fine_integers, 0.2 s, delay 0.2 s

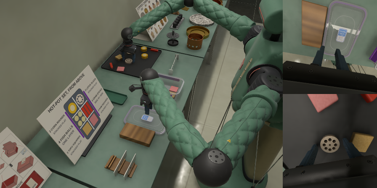R 894 -243 844, 0 0 -100, 99 -14 0, 72. L 603 333 961, 0 -1 -100, -14 -99 1, 31. Base. Camera 408 1195 1863, 19 -72 -67, -97 -26 0
89372,-24278,84439,23665,20644,20,7234,60298,33277,96144,31274,-2231,-17,3092,0,0,0

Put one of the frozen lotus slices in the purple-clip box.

89345,-24289,83920,23661,20645,34,4434,60275,33282,96163,31272,-2229,-11,3092,4,-8,0
